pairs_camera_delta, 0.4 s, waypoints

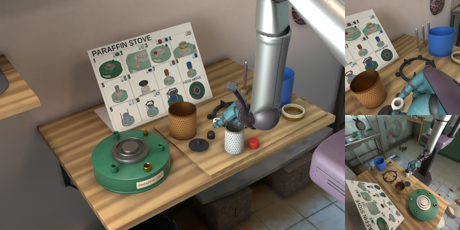R 140 17 1269, -62 41 66, 44 -51 74, 10, tips 15 28 124, 15 61 125, 7 45 63, -11 43 56, -22 42 51. Base. Camera 868, -4 -83 -56

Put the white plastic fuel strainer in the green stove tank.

position x=-148 y=+61 z=-58 rotation rx=-1.1 ry=-18.6 rz=-11.9 grip=-10 thumb thumb_x=+1 thumb_y=+11 thumb_z=-3 index index_x=+2 index_y=-11 index_z=-4 ring ring_x=+0 ring_y=+0 ring_z=+0 little little_x=+0 little_y=+0 little_z=+0 | base forward=+0 left=+0 turn_left=+0.0
